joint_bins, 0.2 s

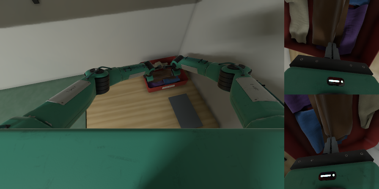R joints 66 22 -102 46 72 -47 -66, 771 -271 53, 29 -7 -95, 94 22 27, 3. L joints 62 -5 -98 39 63 -50 -21, 718 -63 51, 30 -10 -95, -93 -24 -27, 2. Torso joints 822. Base. Head 0 60. Camera 125 -2 816, 50 0 -87, 0 -100 0

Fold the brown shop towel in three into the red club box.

127 127 128 127 128 129 128 4 127 127 128 126 128 129 127 3 128 128 128 128 128 128
